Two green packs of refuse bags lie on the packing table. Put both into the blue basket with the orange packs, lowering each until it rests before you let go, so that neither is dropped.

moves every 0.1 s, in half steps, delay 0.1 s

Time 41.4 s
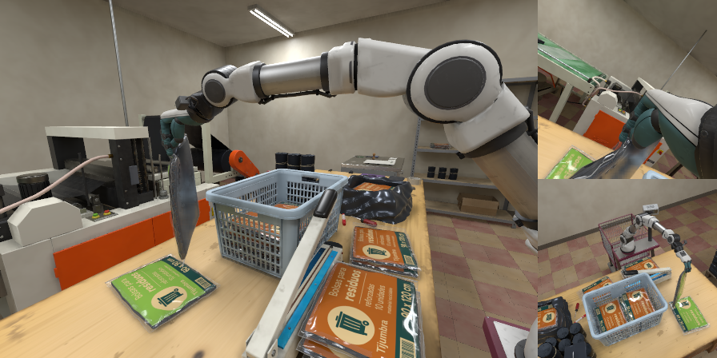C513 R439514403463591520427459554000t509554616i519533618m505565622r487567622e567485344

R538396488503490504500
R540390487504490505500
R542394488504490505500
R543400495503490504500
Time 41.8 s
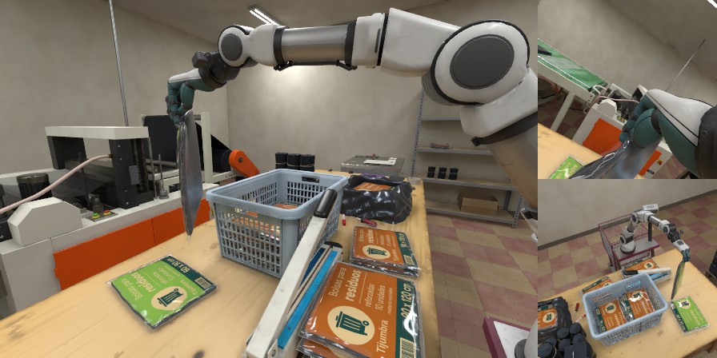C513 R446494400459589519425455548000t509554616i519533618m505565622r487567622e576479345

R545410508503488504500
R548422520503488504500
R551432529503488504500
R551446540504486502500
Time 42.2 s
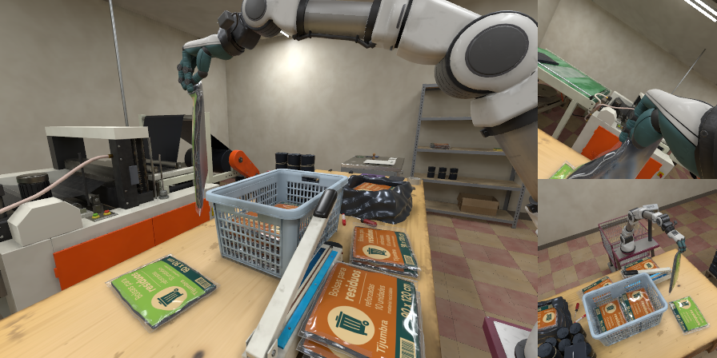C513 R455477403456588517422453542000t509554616i519533618m505565622r487567622e583476348

R555456551503486504500
R557472564501486503500
R559480573502486501500
R561488581504484502500
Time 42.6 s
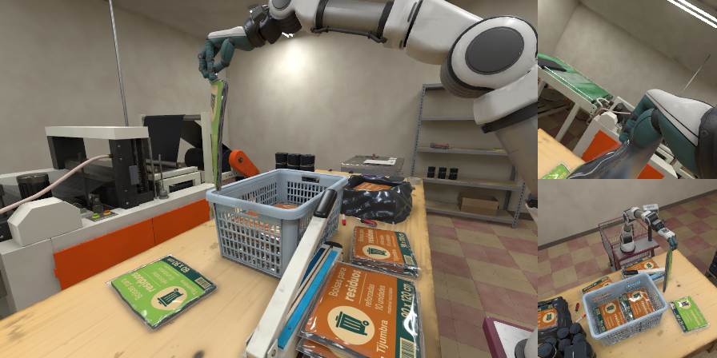C513 R468469417452587513419451532000t509554616i519533618m505565622r487567622e591475359

R561494586504484502500
R563498587502484501500
R557504581502484501500
R552514574502486501500
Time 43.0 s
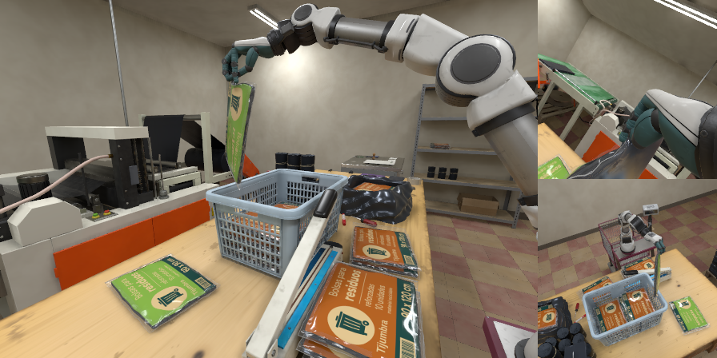C513 R478469432451587509417450523000t509554616i519533618m505565623r487567622e595477368

R547522565500486500500
R539536554501488498500
R533548544502490496500
R525560531502492496500
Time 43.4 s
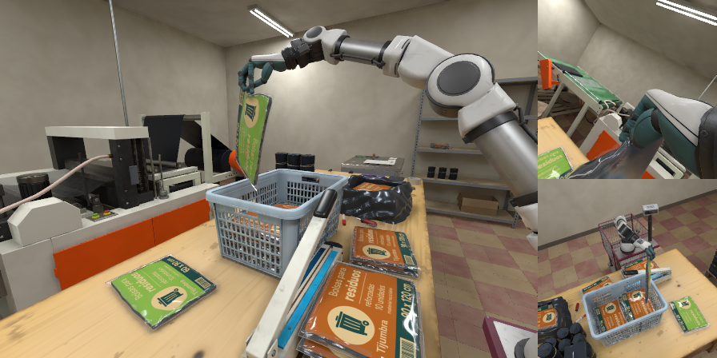C513 R488477447451587504414451515000t509554616i519533618m505565622r487567622e600482381

R521570524500492496500
R514580516500494496500
R511588513501496494500
R510592512502496492500
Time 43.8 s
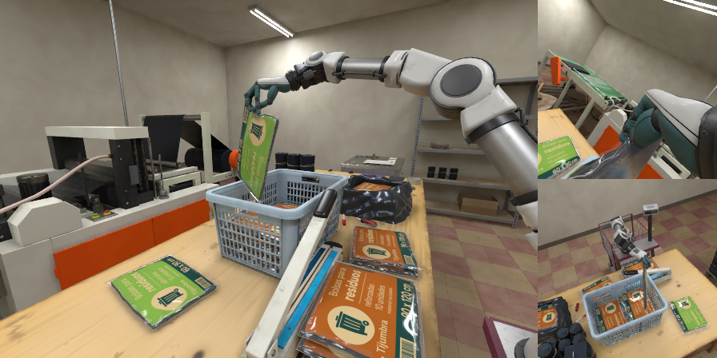C513 R491492451453588502412453511000t509554616i519533618m505565622r487567622e604482383

R513588518500498491500
R520582526500500491500
R524580535500500491500
R531576545500500491500
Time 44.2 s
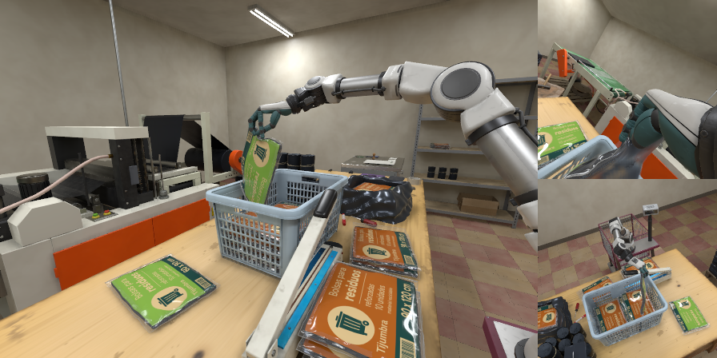C513 R495513457459591501409459511000t509554616i519533618m505564622r488566621e607484388

R535570554500502491500
R542564562500504491500
R546556567502504492500
R550554573503504490500
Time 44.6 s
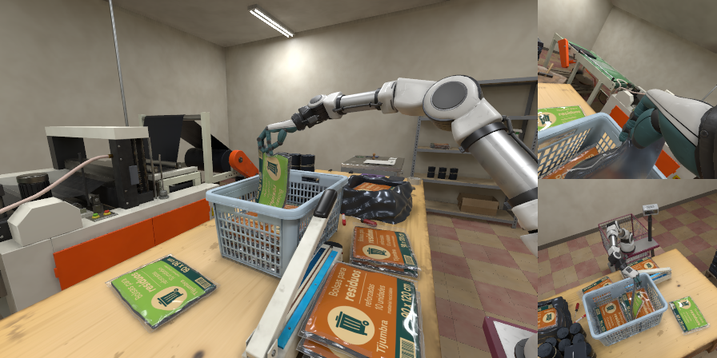C513 R504528471465594502407465513000t509555615i519533618m505564622r487566621e608490396

R549554575501504489500
R546558571500504491500
R547564570500504491500
R543566565500504491500
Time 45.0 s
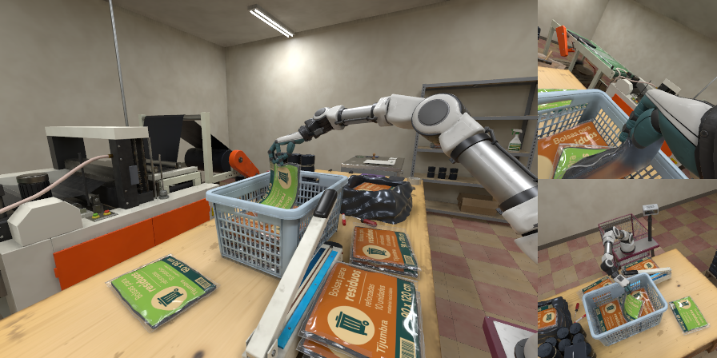C513 R514541486471596502405471515000t509555615i519533618m505564622r488565621e608499404

R538570561502506492500
R534572552502504492500
R533576549502504492500
R529580544502504492500
